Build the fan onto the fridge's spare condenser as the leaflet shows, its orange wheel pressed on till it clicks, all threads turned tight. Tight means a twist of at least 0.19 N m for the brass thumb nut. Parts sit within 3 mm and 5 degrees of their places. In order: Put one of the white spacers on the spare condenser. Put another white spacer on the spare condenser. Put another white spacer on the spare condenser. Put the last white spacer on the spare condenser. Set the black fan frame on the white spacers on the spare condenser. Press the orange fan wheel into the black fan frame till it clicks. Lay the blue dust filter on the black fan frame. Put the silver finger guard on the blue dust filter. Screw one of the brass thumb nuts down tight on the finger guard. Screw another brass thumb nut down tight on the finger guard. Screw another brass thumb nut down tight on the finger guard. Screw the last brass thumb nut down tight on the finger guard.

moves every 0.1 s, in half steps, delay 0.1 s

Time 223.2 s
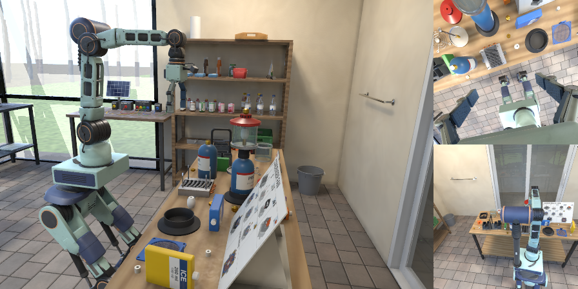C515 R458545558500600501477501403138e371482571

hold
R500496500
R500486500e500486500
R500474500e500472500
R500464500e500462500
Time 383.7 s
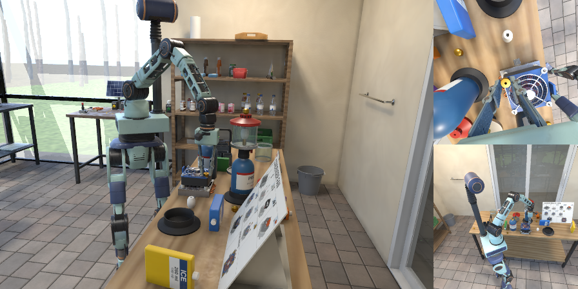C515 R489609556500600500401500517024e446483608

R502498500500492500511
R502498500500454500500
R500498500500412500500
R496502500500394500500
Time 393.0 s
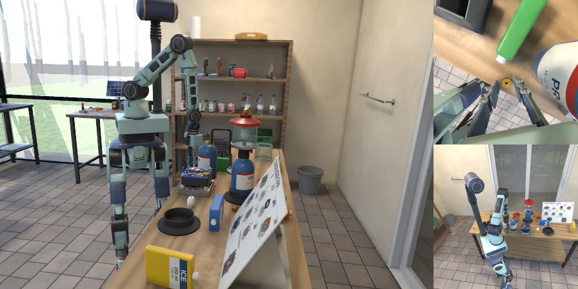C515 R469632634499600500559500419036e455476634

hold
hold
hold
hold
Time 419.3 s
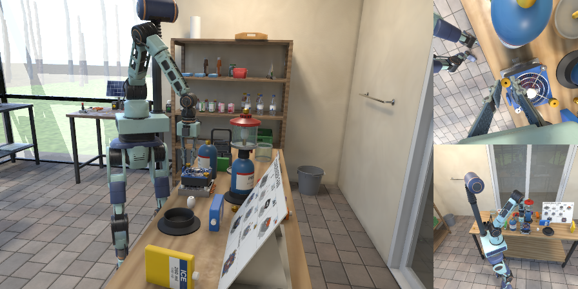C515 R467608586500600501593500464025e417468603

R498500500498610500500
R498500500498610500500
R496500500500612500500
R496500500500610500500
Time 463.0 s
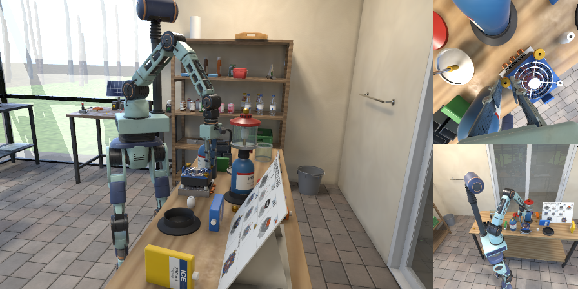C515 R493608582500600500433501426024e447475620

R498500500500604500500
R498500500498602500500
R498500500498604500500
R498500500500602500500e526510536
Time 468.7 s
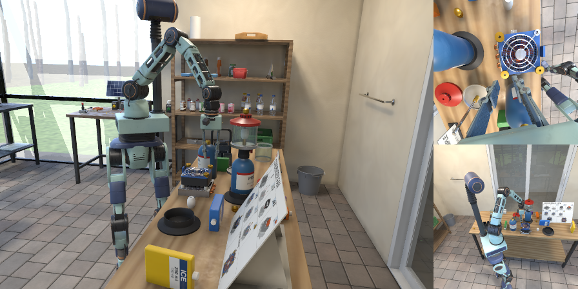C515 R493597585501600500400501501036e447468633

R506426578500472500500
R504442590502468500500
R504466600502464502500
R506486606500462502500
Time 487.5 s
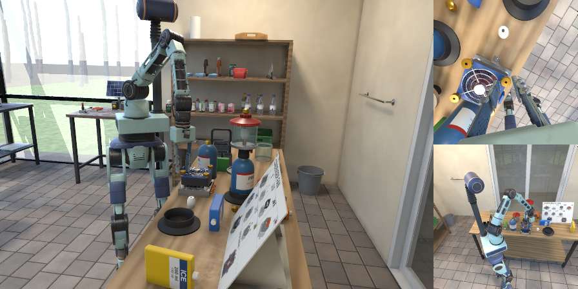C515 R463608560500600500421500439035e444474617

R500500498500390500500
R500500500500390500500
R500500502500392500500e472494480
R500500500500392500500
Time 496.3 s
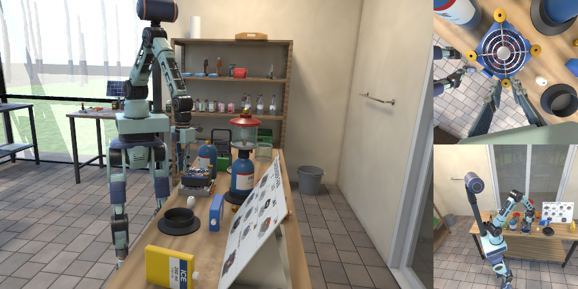C515 R464608560500600500565500424024e427472604

R498500502500610500500
R498500502500612500500
R498500502500610502500e538504530
R498500502500610502500
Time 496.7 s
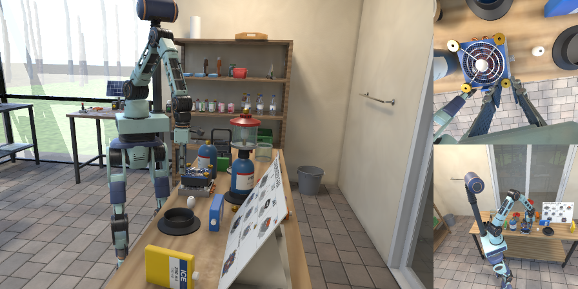C515 R464608560501600500486500401024e434472609

R498500504500610502500
R498500504500608500500
R498500504500608500500
R498500504500608502500e538512530
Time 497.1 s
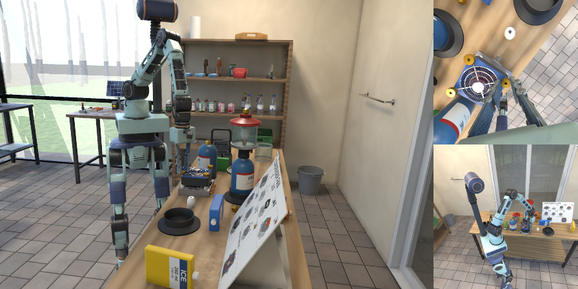C515 R464608559501600500418500443024e441473614

R498500504500610502500
R498500506500612500500
R498500506500610500500
R500500506502610500500
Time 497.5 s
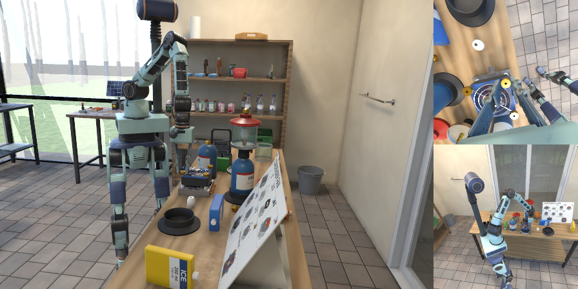C515 R463609559500600499403500523024e448476620

R500500506502610500500e536524528
R500500506500610500500
R500500506500608500500
R500500504500610500500
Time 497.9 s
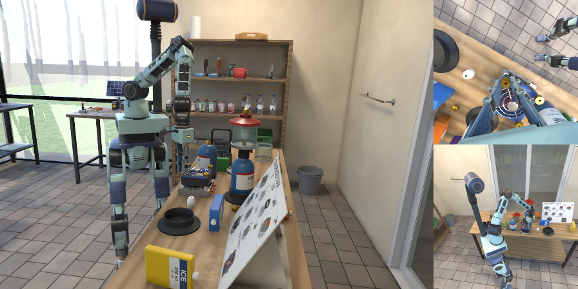C515 R463609559500600500452500588024e455481625

R500500504500608500500
R502500504500610500500e530528524
R502498504500610500500
R502498504500608500500
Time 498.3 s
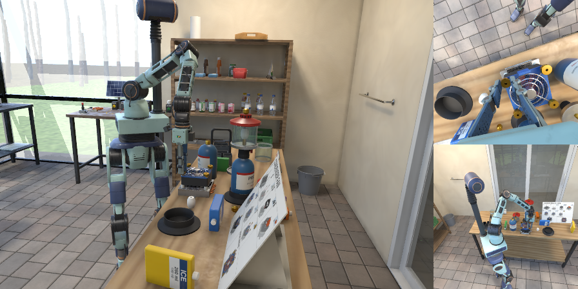C515 R463609560500600500533500594024e461486630

R502498504500602500500
R502498502500564500500
hold
R500498502
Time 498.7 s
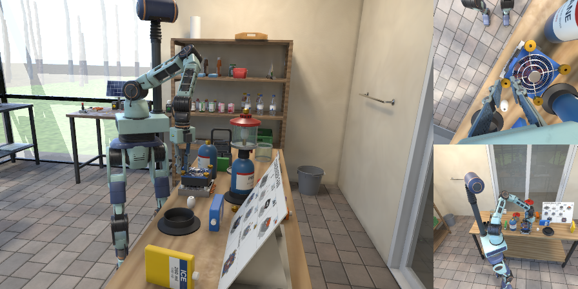C515 R463609560500600500580500559024e465491633

hold
R500498502500492500510e504502504
R500498502500452500500
R500500502500412500500
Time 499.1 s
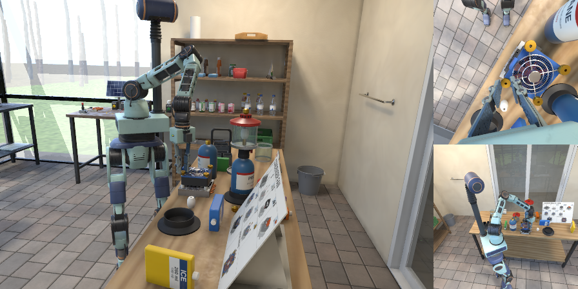C515 R463608560500600500577500564028e466491633

R498500500500392500500
R500500500500390500500
R500500500500390500500e476478482
R500500500500390500500
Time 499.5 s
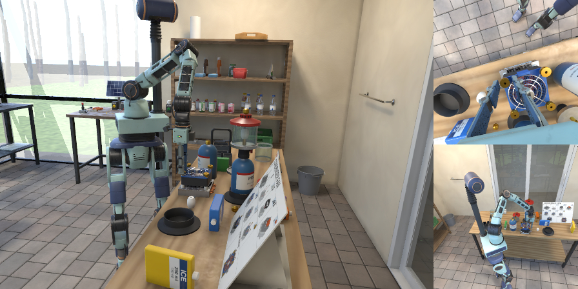C515 R464608560500600500507500600035e461485629

R500500500500388502500
R500498498500388500500
R500500500500390500500
R498500500500390500500e472482478
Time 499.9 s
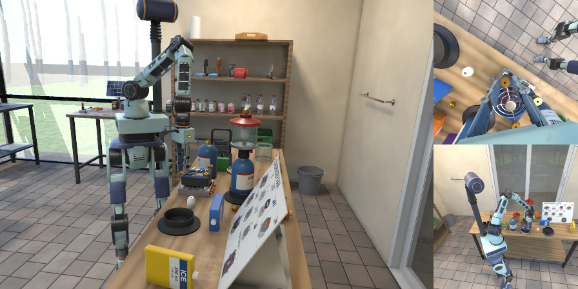C515 R463608560500600500431500572035e455480625

R500500500502390500500
R500500500502390500500
R500500500500390500500
R500500500500390500500
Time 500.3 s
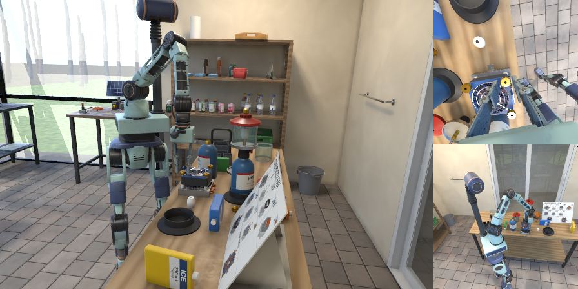C515 R463609560500600500400500496035e448476620

R500500500500392500500
R500500498500390500500
R498500500500388500500e472492480
R500500500500390500500
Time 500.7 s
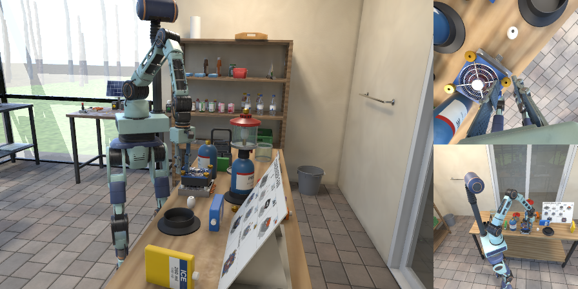C515 R463609560500600500435500424035e440473614

R500500502500390502500
R500498500500392502500
R500500500502390500500
R500500498502392500500
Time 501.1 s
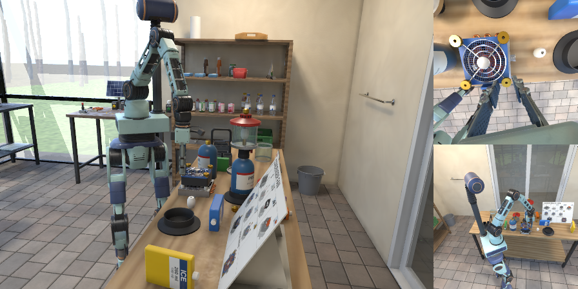C515 R463608560500600500513500401035e434472610

R500500498500390500500
R500500500500392500500
R500502502500388500500e472500478
R500502500500392500500
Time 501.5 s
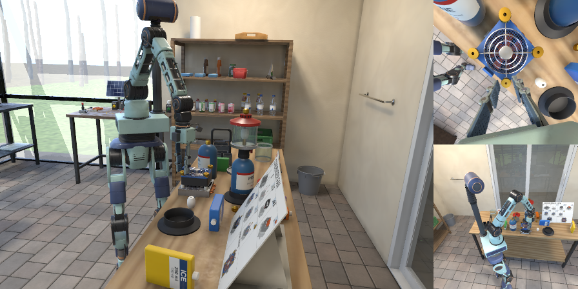C515 R463608560500600500583500444035e427472604

R500500500502392500500
R498500500502390500500
R498500500500390500500
R500500500500406500478e478506484
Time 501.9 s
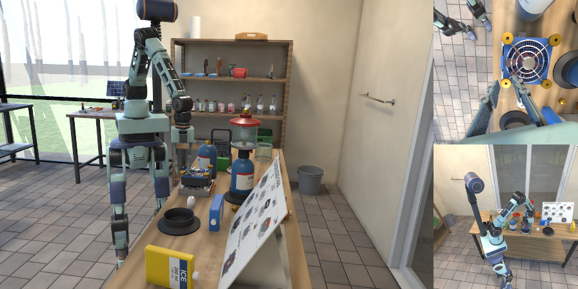C515 R463609560500600500597500524035e420473598

R500500500500484500500
R500500500500566500500
R502500502500604500500
R500500500500612500500
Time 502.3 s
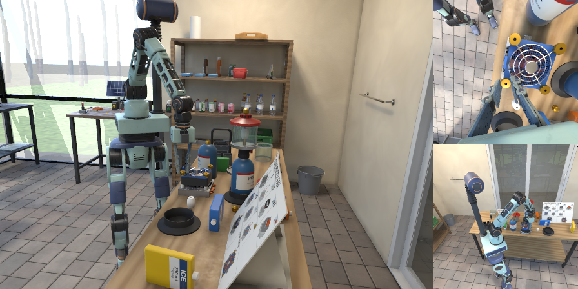C515 R463609560500600500598500519025e419473598

R500500500500612500500
R498500500498610500500
R498500500498610500500e536496528
R498500500500612500500
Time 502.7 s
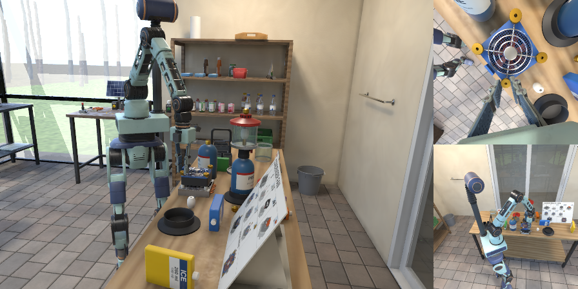C515 R464609560500600500579500438024e425472603

R498500502500608500500
R498500502498610500500
R498500502498610500500
R498500502500610502500e538504530
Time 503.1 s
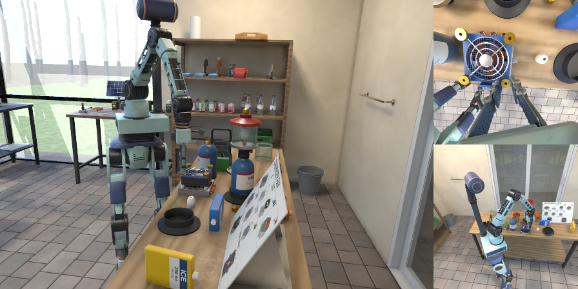C515 R464609560501600500507500400024e432472608

R498500502500610502500
R498500504500610502500
R498500504500610500500
R498498504500610500500
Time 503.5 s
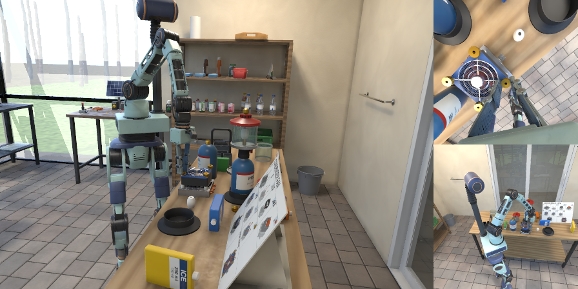C515 R464609559500600500431500428024e440473613

R498498504500610502500e538514530
R498498506500612500500
R498498506500610500500
R498498506502608500500
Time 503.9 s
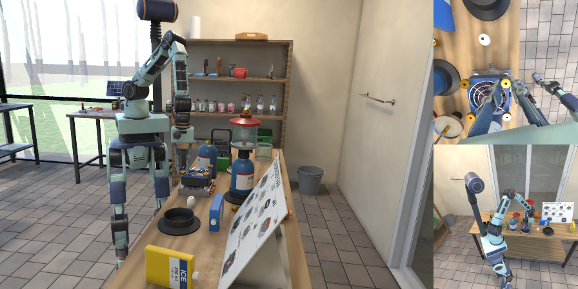C515 R463609559500600499400500502024e447475619

R500498506502612500500e536520528
R500498506500604500500
R500498506500578500500
R500498504500550500500
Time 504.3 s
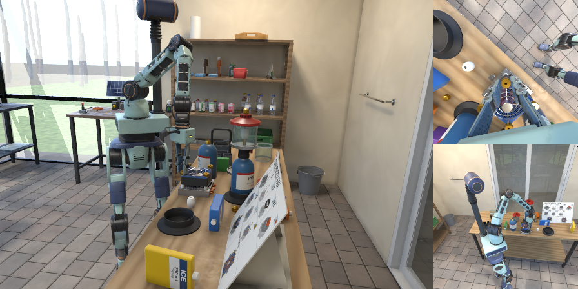C515 R463609559500600500431500573024e454480624

R500498504500538500500
R502498504500536500500
R502498504500536500500
R502498504500540500500
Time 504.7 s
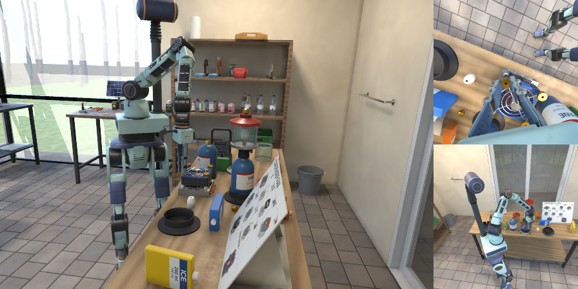C515 R463609559500600500457500590024e456482626

R502498504500566500500
R502498504500594500500e528524522
R502498504500608500500
R502498504500612500500
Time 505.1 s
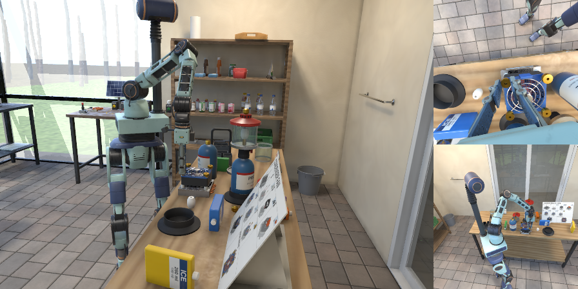C515 R463609560500600500512500599024e460485629

R502498504500610500500
R502498504500602500500e524528522
R502498502500564500500
hold
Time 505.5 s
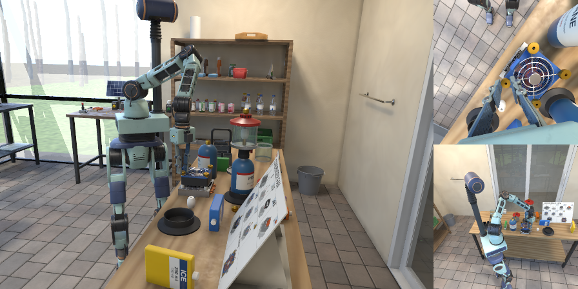C515 R463609560500600500578500563024e466491633

hold
hold
R500498502500460500511
R500498502500420500500
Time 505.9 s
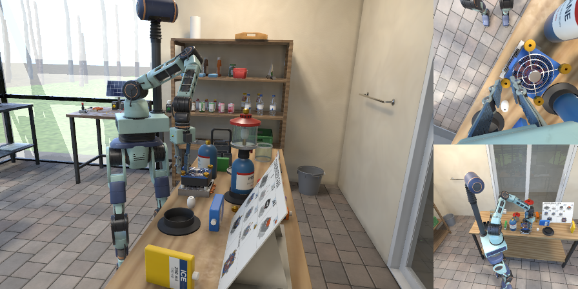C515 R463609560500600500579500562025e466492633

R500500502500404500500
R500502500500404500500e480478486
R500500500500404500500
R498500500500404500500
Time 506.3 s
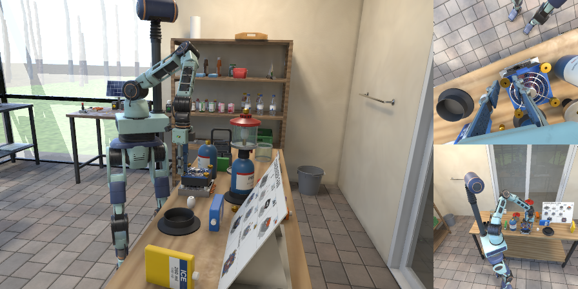C515 R464609560500600500519500598035e462487631

R498500500500406500500
R500500500502406500500e480482482
R502500500502406500500
R500500500500406500500
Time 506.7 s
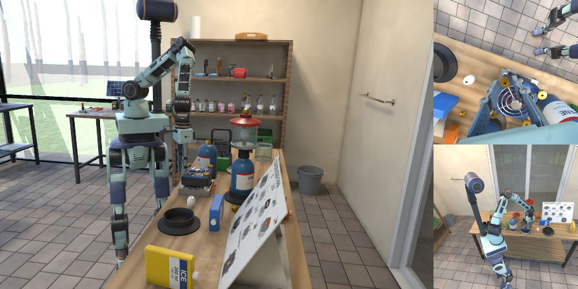C515 R463609560500600500450500587035e457482626

R500498500500404500500
R500500500500418500478
R500500500500486500500
R500500500500556500500
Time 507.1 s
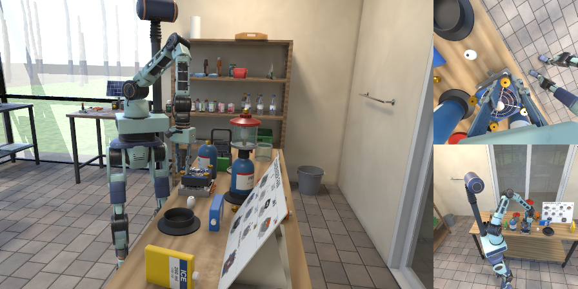C515 R463609560500600500410500543029e452478622

R498500502500590500500e528520522
R498500502500596500500
R498500502500596500500
R498500502500596500500
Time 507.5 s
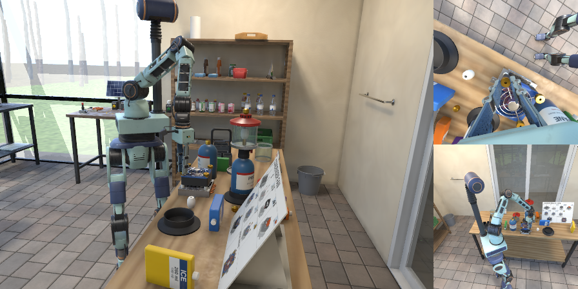C515 R464609560500600500453500588024e456481626

R498500504500596500500
R500500500500496500500
hold
hold
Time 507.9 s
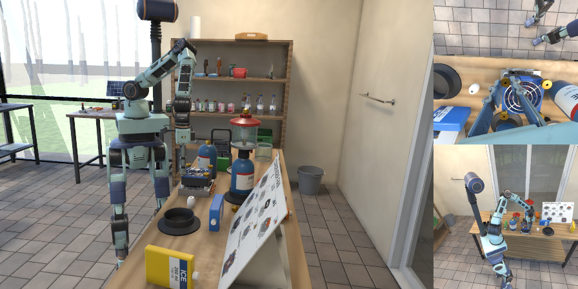C515 R464609560500600500478500598024e459483627

hold
hold
R500500500500516500500
R500500500500532502500
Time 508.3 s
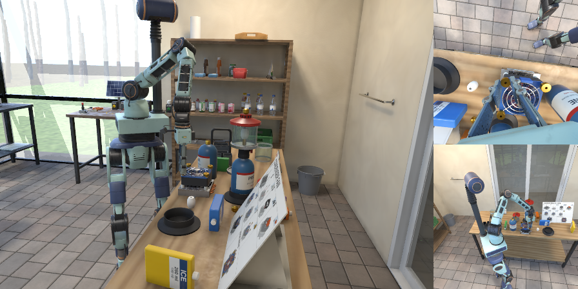C515 R464609560501600500478500597024e458483627

R500500500500542502500
R500500502500540500500
R500500502500528500500
hold
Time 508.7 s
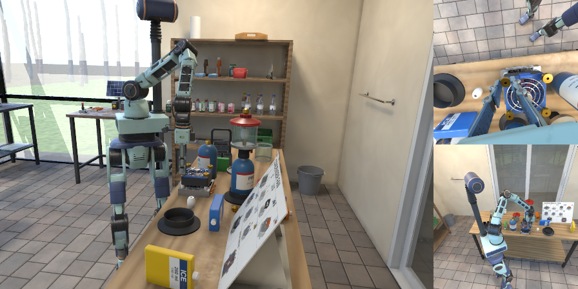C515 R464609560500600500503500600024e460484628

hold
R500500502500504500512
hold
hold
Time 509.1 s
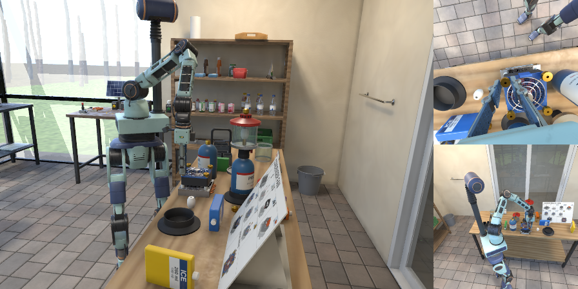C515 R464609560500600500506500600031e460485629

hold
R500496498
R498484500e500496506
R496468504500496500524e494484514
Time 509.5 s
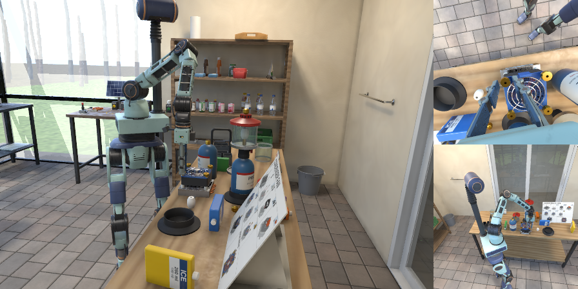C515 R464608560500600500506500600036e460485629

R488446516500480500500e478460524
R478430530500462500500e462438532
R468430544500444500500e448426538
R460440554502434500500e438428538
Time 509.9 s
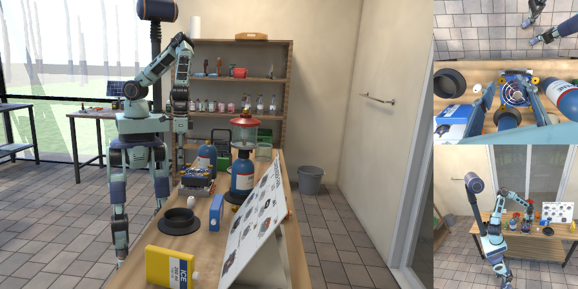C515 R460596564500600499486501599061e455476634

R456444556502428500500
R456444556502428502500
R460446554502432502500
R466452550502440502500
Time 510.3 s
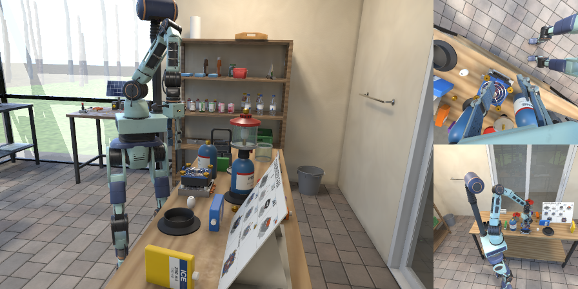C515 R451583577500600500438501578060e440460643

R472464536500454502500
R482478522500470502500
R492490510502486502500
hold
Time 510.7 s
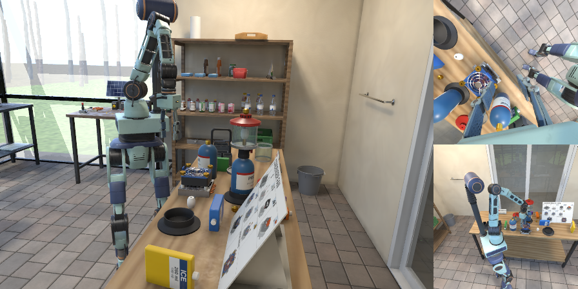C515 R446576584500600499417501556060e425451649

hold
R500500500500500500500
R500500500
hold
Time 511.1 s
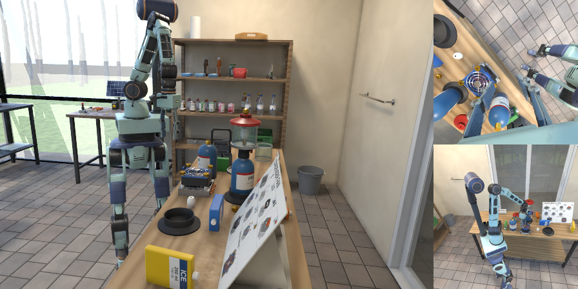C515 R446576584500600500417500555060e424451649

hold
hold
hold
hold
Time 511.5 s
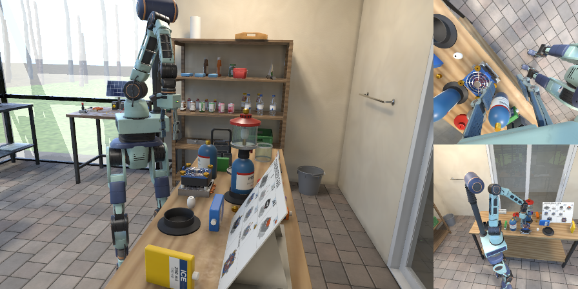C515 R446576584500600500417500555060e424451649

hold
hold
hold
hold
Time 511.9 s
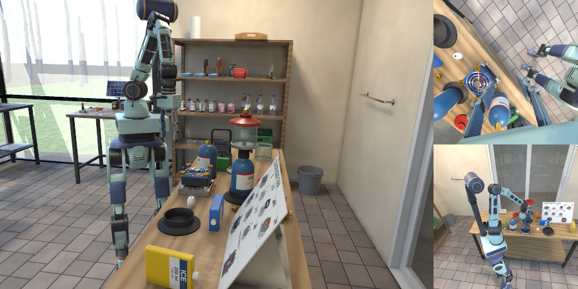C515 R446576584500600500417500555060e424451649

done
